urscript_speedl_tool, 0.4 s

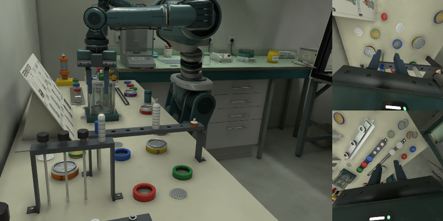R -357 120 1716, 0 100 0, 23 0 97, 34. L -197 226 846, 1 100 0, 98 -1 21, 36. Base. Camera 449, 2 32 95, 100 -5 0

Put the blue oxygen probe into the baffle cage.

speedl(in_tool([0.000, 0.000, 0.000, 0.00, 0.00, 0.00]), a=5) # right
rq_move(176) # right
speedl(in_tool([-0.203, -0.004, 0.026, -0.01, 0.00, -0.20]), a=5) # left
rq_move(171) # left
set_base([0.000, 0.000, 0.000])
